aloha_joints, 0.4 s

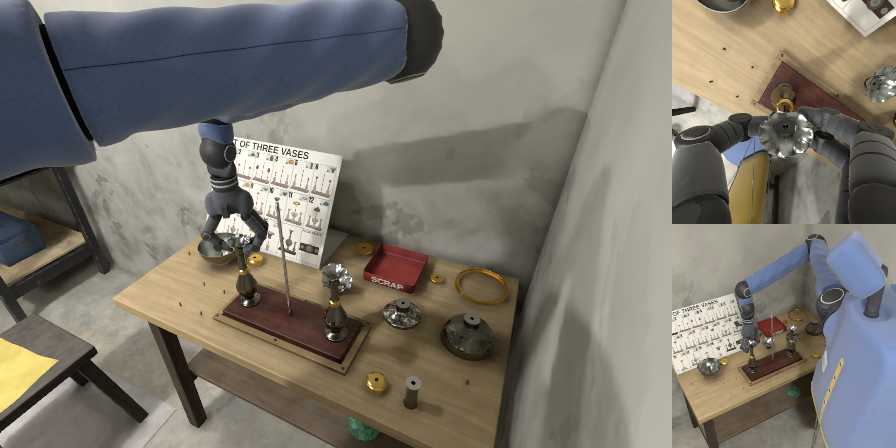R joints 68 98 -89 123 -72 -9 -121, 398 -642 921, -2 -1 -100, -57 -82 2, 24, tips 0 -24 158, 15 22 160, -15 23 161. Torso joints 807. Base. Camera -375 -378 1493, 67 -50 -54, -61 -79 -2
[1.180, 1.703, -1.550, 2.151, -1.253, -0.161, -2.109, 0.16, 0.000, -0.024, 0.158, 0.015, 0.022, 0.160, -0.015, 0.023, 0.161, 0.807, 0.000, 0.000, 0.000]

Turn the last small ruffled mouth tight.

[1.143, 1.710, -1.522, 2.160, -1.236, -0.170, -2.871, 0.16, 0.000, -0.024, 0.158, 0.015, 0.022, 0.160, -0.015, 0.022, 0.160, 0.807, 0.000, 0.000, 0.000]
